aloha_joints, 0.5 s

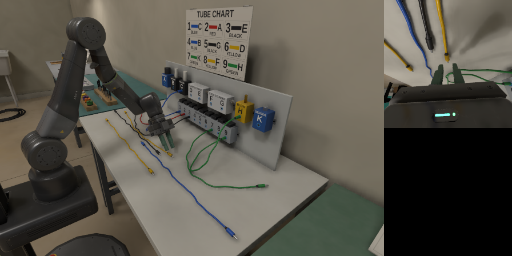R joints -10 38 106 -48 50 129, 514 -93 907, 7 -57 -82, 99 12 0, 22. Torso joints 428. Base. Camera 106 -821 1422, 53 72 -45, 81 -59 1
[-0.176, 0.655, 1.846, -0.840, 0.875, 2.254, 0.20, 0.428, 0.000, 0.000, 0.000]

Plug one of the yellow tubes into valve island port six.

[-0.168, 0.718, 1.873, -0.908, 0.813, 2.339, 0.00, 0.428, 0.000, 0.000, 0.000]
